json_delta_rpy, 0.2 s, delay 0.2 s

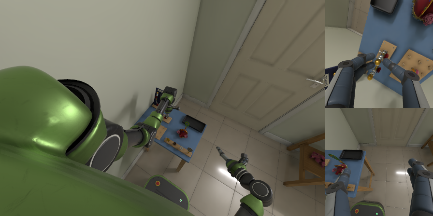R 465 -189 275, 76 11 -64, 14 -99 0, 126, tips 0 -75 146, 12 74 147, -12 74 147. L 592 294 153, 30 10 -95, -90 -29 -32, 17, tips 0 17 146, 12 -17 146, -12 -16 147. Base. Head 32 56. Camera 93 39 1024, 47 30 -83, 54 -84 0

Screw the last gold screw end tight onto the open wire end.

{"left": {"position": {"x": 2.4, "y": -1.4, "z": 0.4}, "rotation": {"roll": -0.1, "pitch": -0.4, "yaw": 22.6}, "grip": 0.14}}
